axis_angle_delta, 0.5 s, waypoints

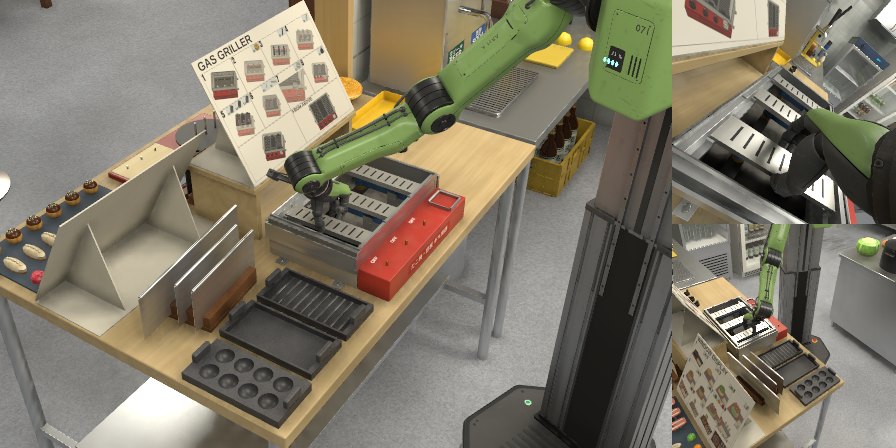R 391 -472 914, -1 1 -100, -94 -34 1, 38, tips 15 20 124, 24 74 125, 6 74 126, -10 42 56. Base. Camera 1275 704 2008, -49 -63 -60, -79 61 0

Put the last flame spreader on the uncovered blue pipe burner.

position: 0.0 0.0 0.0; rotation: -0.81 0.56 0.16 0.1; gripper: 4.2; thumb: 0.0 -0.3 0.0; index: 0.0 0.2 0.0; middle: 0.0 0.2 0.0; ring: 0.0 0.0 0.1
base: 0.0 0.0 0.1
